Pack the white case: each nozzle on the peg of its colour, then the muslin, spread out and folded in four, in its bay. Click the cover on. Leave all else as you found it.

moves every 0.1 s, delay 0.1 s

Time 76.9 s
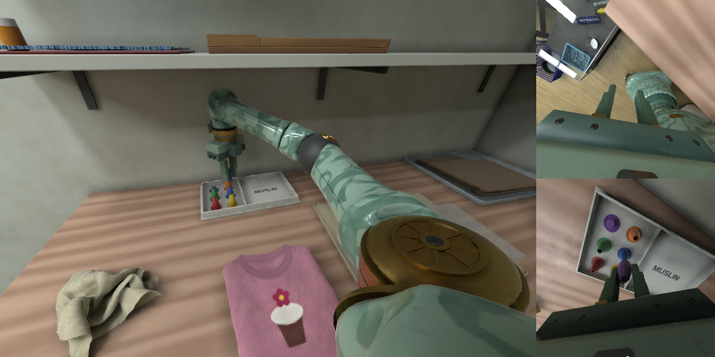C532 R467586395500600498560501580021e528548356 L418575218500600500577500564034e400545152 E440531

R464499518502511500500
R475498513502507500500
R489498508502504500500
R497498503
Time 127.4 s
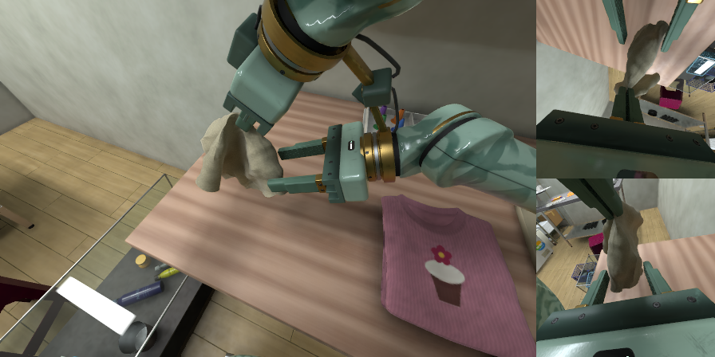C551 R503562307412541522524500597060e617557268 L493544312460583539456520412003e443487295 E508550

hold
hold
hold
hold
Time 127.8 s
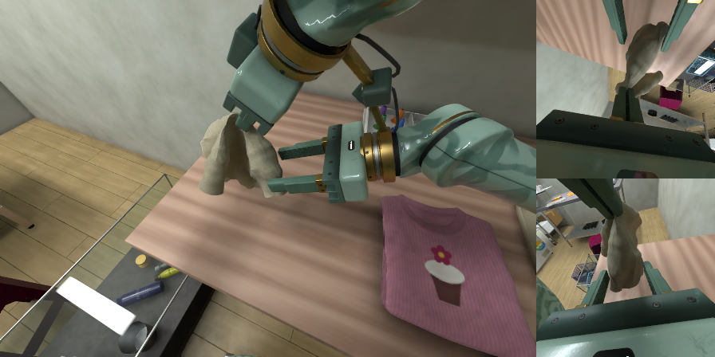C551 R503562307412541522524500597060e617557268 L493544312460583539456520412003e443487295 E508550

hold
hold
hold
hold
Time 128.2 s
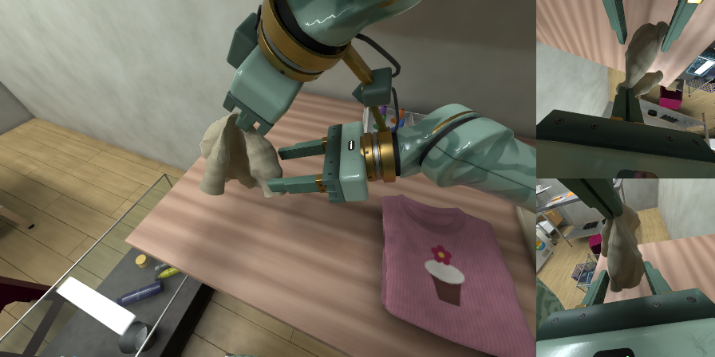C551 R503562307412541522524500597060e617557268 L493544312460583539456520412003e443487295 E508550

hold
hold
hold
hold
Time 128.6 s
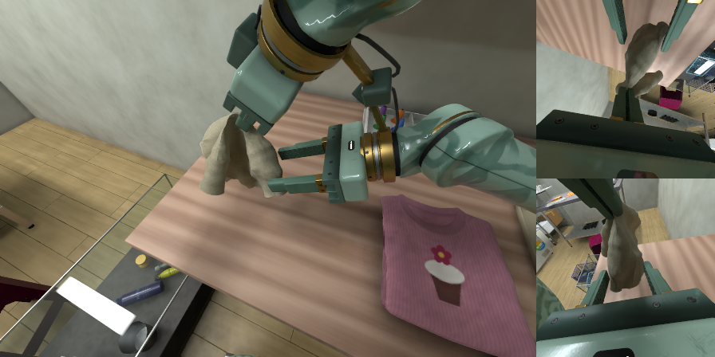C551 R503562307412541522524500597060e617557268 L493544312460583539457520412003e443487295 E508550

hold
R499500500501500501503
R495501499501500502500
R490503498501500503500
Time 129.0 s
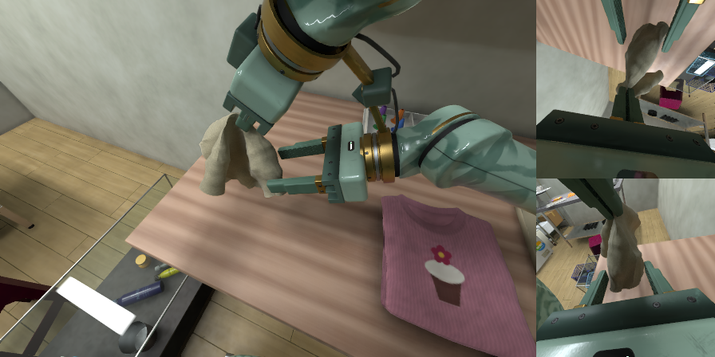C551 R502562307411540522524500597063e617558268 L493544312460583539456520412003e443487295 E508550

R487504498501500503500
R488503498501500503460
R493502499500500502460
R498501499500500501460
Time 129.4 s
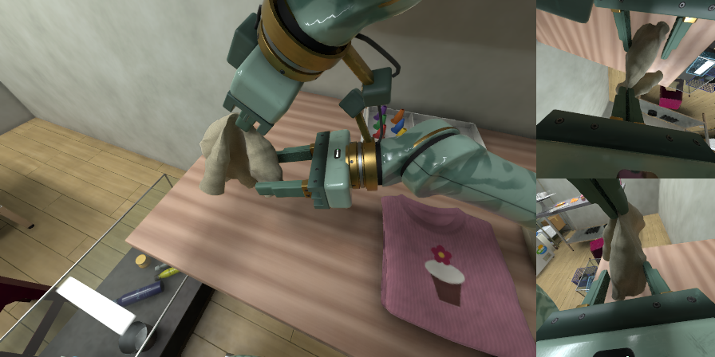C551 R498563306410536523524500597043e614562270 L493544312460583539457520412003e443487295 E508550

R499500499500500500490
R500499499500500500491
R500499500500500500491
R500499500500500500495
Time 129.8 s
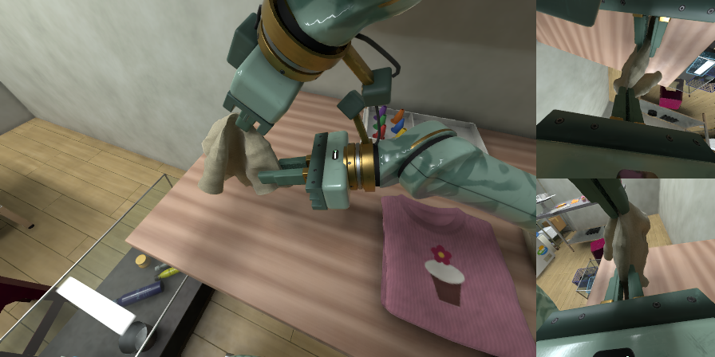C551 R498563306409536523524500597009e613562270 L493544312460583539456520412003e443487295 E508550

hold
hold
R500500499
hold
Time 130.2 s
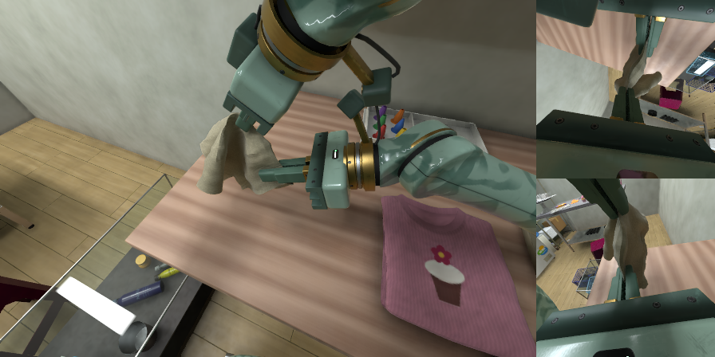C551 R497563306409536522524500597003e613562270 L493544312460583539456520412003e443487295 E508550

hold
hold
hold
hold
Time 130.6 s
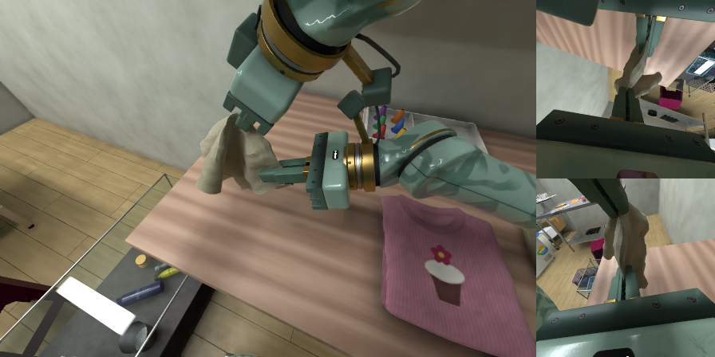C551 R497563306409536522524500597003e613562270 L493544312460583539456520412003e443487295 E508550

hold
hold
R503497501500500495500 L499499500498499496500
R507495502498499489500 L499498501496497492500
R511491504497498483500 L498498503493495487500
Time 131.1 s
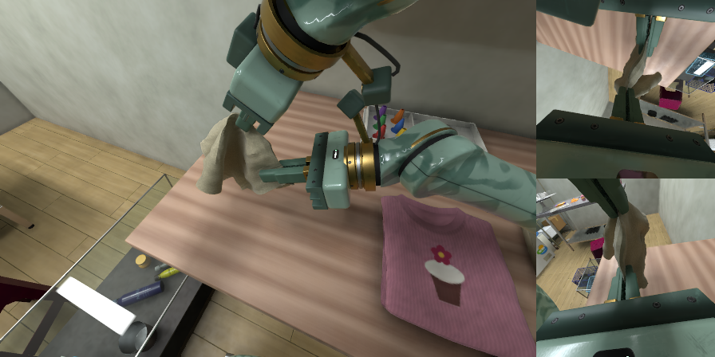C551 R498563307410538522524500597003e613561270 L492544313462584538457520412003e441488296 E508550

R516488506496497478500 L499498504490494483500
R518485507495496474500 L499497504488494480500
R518481508495496472500 L499497505488493479500
R516479508495496472500 L498497505488493479500
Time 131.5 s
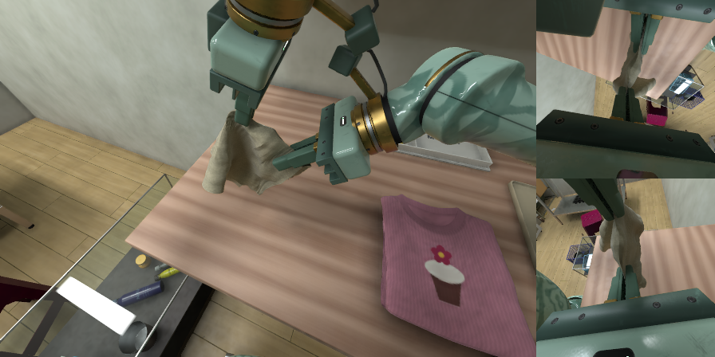C551 R504559309425564516520498598003e612542277 L492543314480595523469517406003e430494299 E508550

R514478508495496473500 L499497504488493480500
R511477509495496473500 L499497504489493480500
R508478509495497475500 L499497504490494481500
R505483506496498481500 L499497503492495485500
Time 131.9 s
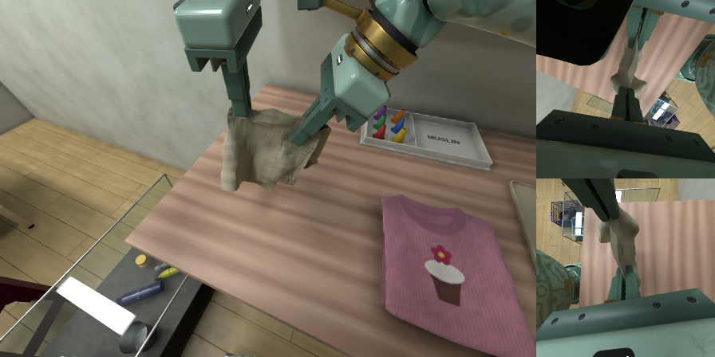C551 R511550313456590507513499599003e600519283 L492542316508599506483507402003e417504302 E508550

R504488504498498487500 L500498502494496490500
R503494502499499493500
L500500500499500499500
hold
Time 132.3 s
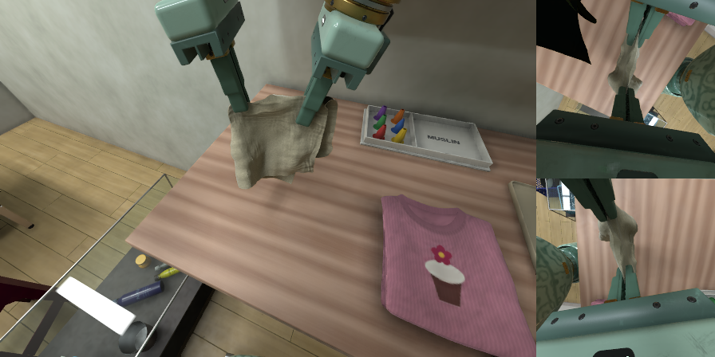C551 R512545315476597502511500599003e590508284 L492541318524597498489500401003e412510302 E508550

hold
L500499499
hold
hold
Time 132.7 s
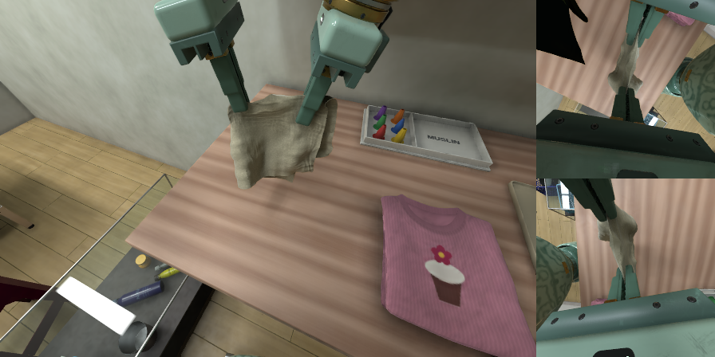C551 R512545316476597502511500599003e590507284 L492541318524597497489500401003e411510302 E508550

hold
hold
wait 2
B500498499
B501489493
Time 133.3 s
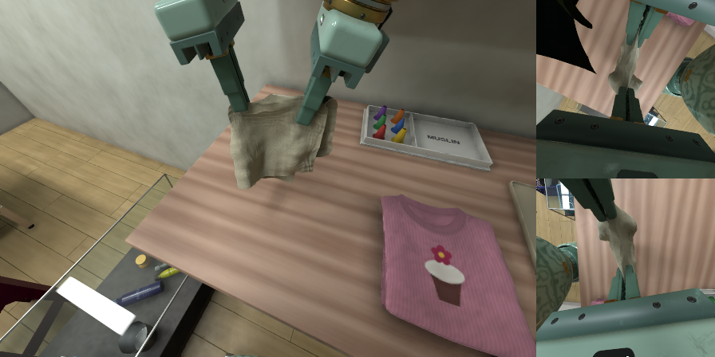C551 R512545316476597502511500599003e590507284 L492541318524597497489500401003e411510302 E508550

B502475484
B503461475
B503450469
B503442465
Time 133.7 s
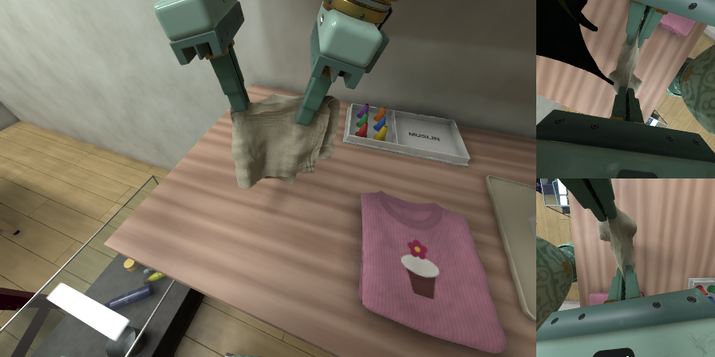C551 R513545315476597502511500599003e591507284 L492541318524597497489500401003e412510302 E508550

B503439463
B503441463
B503446465
B502454471
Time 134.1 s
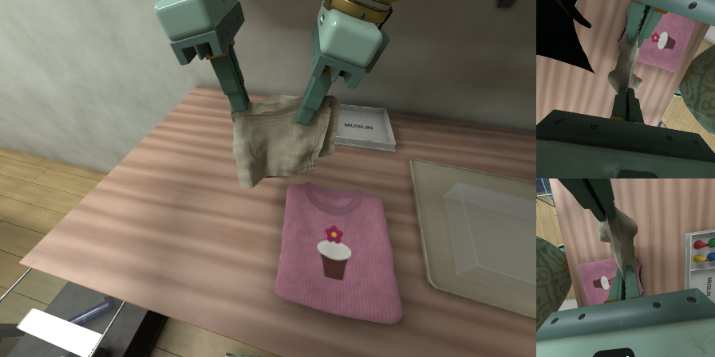C551 R512545316476597502511500599003e590507284 L492541318524597497489500401003e411510302 E508550

B502466479
B501481488
hold
hold
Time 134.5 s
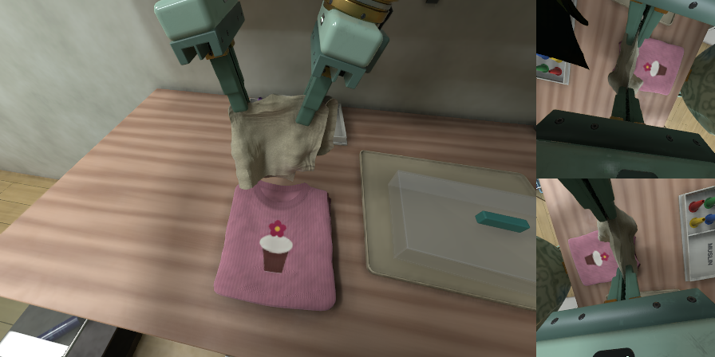C551 R512545316475597502511500599003e589508285 L492541318523597497489500401003e410510303 E508550

hold
hold
hold
hold
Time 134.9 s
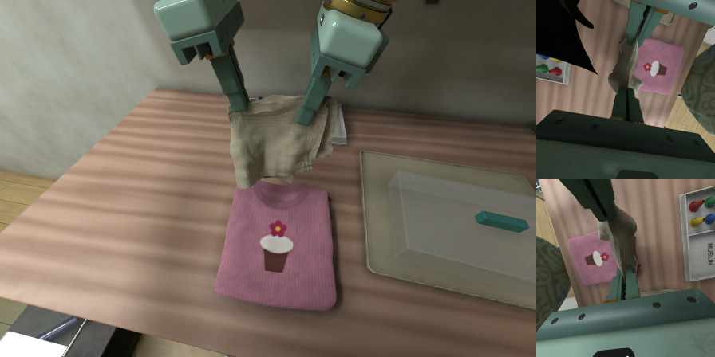C551 R512545315476597502511500599003e590507284 L492541318524597497489500401003e411510302 E508550

hold
hold
E490495
E465485
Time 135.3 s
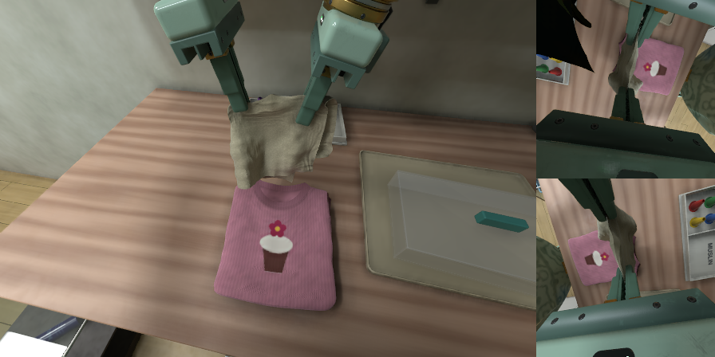C551 R512545316476597502511500599003e590507284 L492541318524597497489500401003e411510302 E508550

E432471
E404459
E392453
E401457
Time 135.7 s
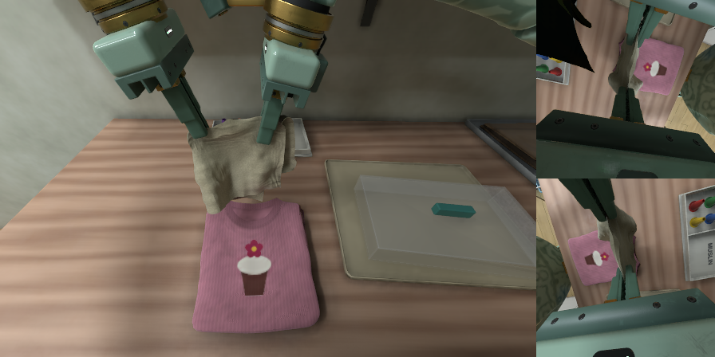C545 R493547315476597497488500599003e576509302 L473543312524597503512500401003e398512279 E495545

E428469
hold
hold
hold
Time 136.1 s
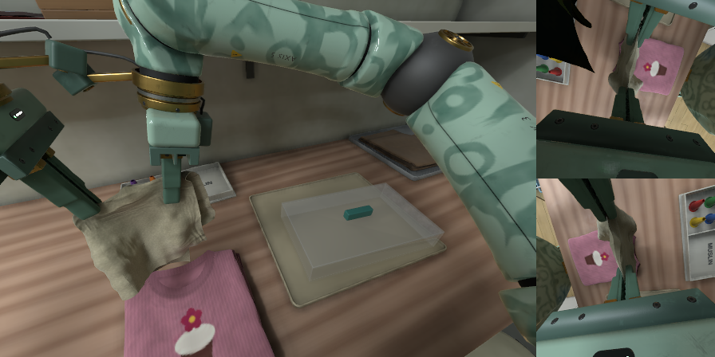C536 R464550305479597489455500589003e547512322 L446546296522597511545500411003e387515239 E475536

hold
hold
hold
R501500501501500501500 L501500501501500501500
R502501507506500503500 L502501506506500503500
